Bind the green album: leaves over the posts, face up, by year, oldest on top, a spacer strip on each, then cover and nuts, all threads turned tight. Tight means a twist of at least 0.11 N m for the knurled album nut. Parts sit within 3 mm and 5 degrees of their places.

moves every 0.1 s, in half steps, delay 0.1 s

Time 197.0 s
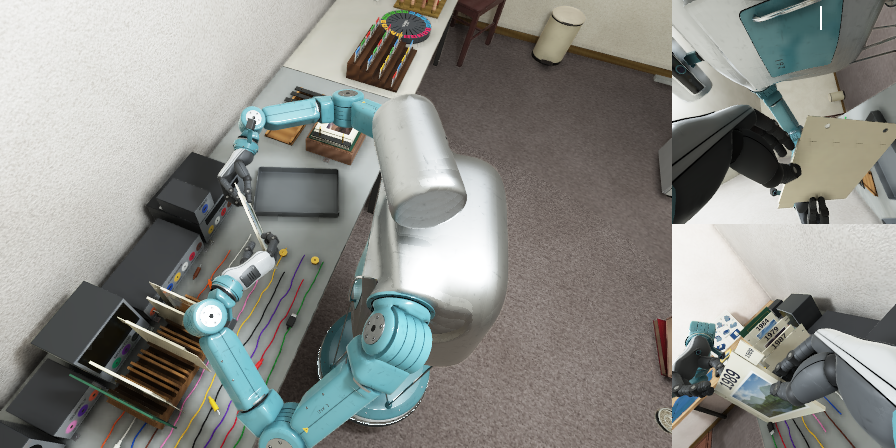C556 R451706400546530416412527461000t514537624i523552626m506553624e518692475 L465700365488539591411536473020t515471624i524436625m507436625e488718267

R502500504501502497500 L503488471e505486475
R507504512499504494500 L506482460
R513508525499508489500 L501484461497498499500t500498500i500501500
R520512537498514483500 L495494469496496497500t501494498i500503499m500502499
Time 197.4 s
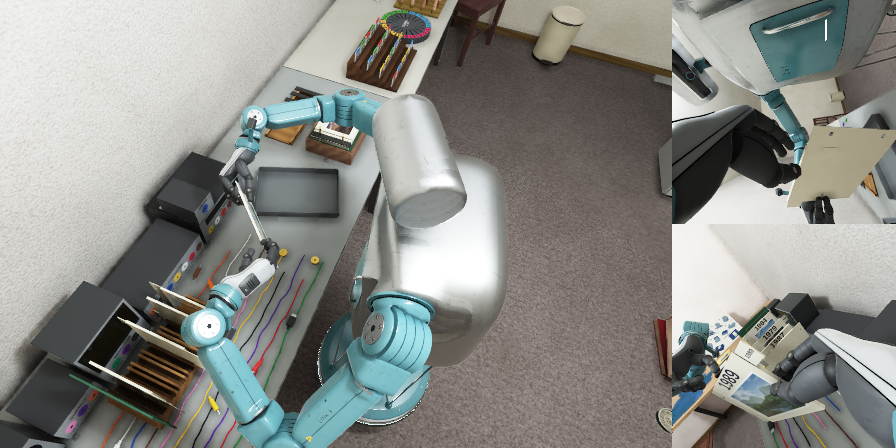C556 R452706402545529415412530463000t514537624i523552626m507554624e519692476 L466698358487539591411536472020t515471624i524436625m507436625e489716263

R525514550497518477500 L482500471495490498500t500498500i500502500m500502500
R531518561495520471500 L472504461490484499500t500497499
R533520566495522469500e559482534 L463506448486478496500t500493498i500503499m499503499
R536520567494524467500 L454508436483472493500t500501500i500501500m500501500
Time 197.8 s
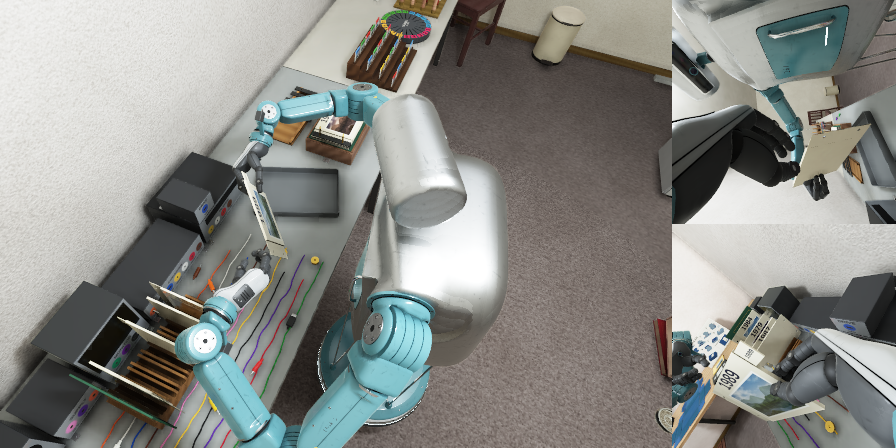C556 R458709413537519409414545474000t514537624i523552626m507554624e529691482 L461698350480545587414535462014t515467624i524438625m507437625e492713256

R536520567495524466500 L449508430483470493500t500499500i500502500m500501500
R536520567496522468500 L448508428483470493500t500496499i500503499m500502499
R534520568496522468500 L448506428481470494500t501492498i499505499m500504499e519456456
R536520567495522469500 L449508430481470494500t500503501i500498500m500499501e518452458
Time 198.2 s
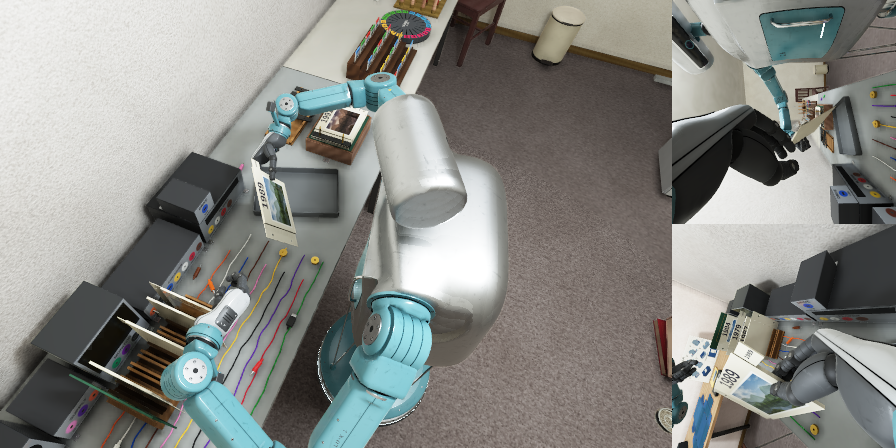C556 R465713427524508403424564487000t514537624i523552626m507554624e542686488 L450700335465556575427533441008t515463623i524441624m506440624e496706246

R537520564494522467500 L449508430481470494500e517456464
R535520565495522466500 L449508430481470494500i501496501e515458469
R533518566496522468500 L450506434484472495500
R536518567496522468500 L455506442485476494500
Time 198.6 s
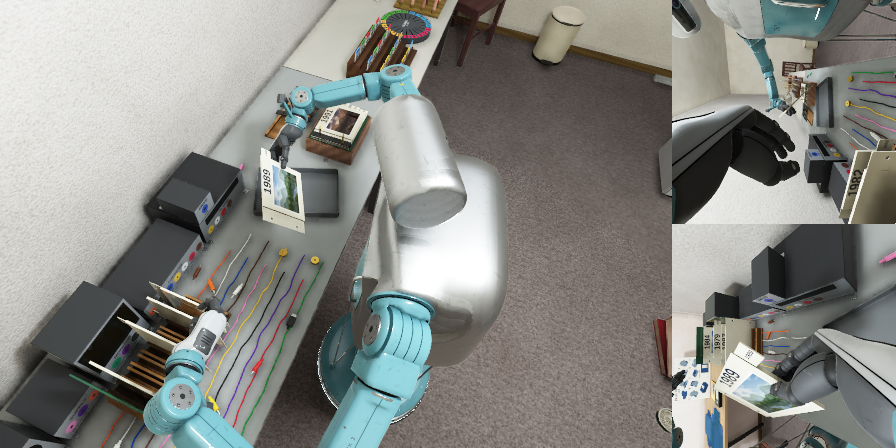C556 R472717441508501400440580496000t514537624i523552626m507554624e553682491 L438702319453567557443526422014t515467624i524438625m507438625e500697238

R538520566496524468500 L465506456486480496500
R535518565495524469500 L477504469490486499500
R537518564495522469500t504517494i498489495m499495498 L488502482496492500500
R537518564496522468500
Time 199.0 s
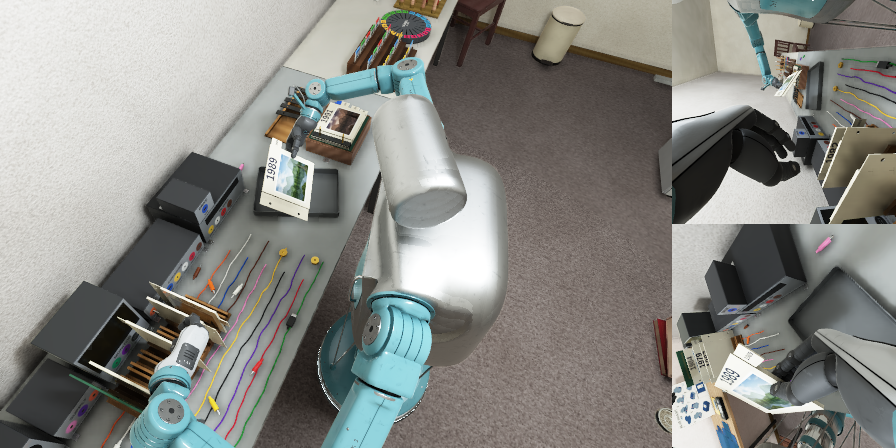C556 R479721455490497401460592502000t514537624i523552626m507554624e562677492 L431703310448573545454521414014t515468624i524438625m507438625e501692236

R537518564496522468500
R535518565495522469500
R533516562495522469500
R530516556495520471500
